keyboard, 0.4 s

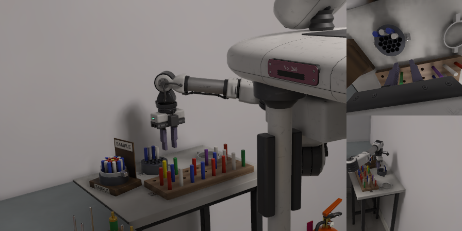R -42 476 1519, 0 100 0, 83 0 56, 28. Camera 576, -1 24 97, 100 6 0

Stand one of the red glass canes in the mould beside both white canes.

> d55 f5 s63
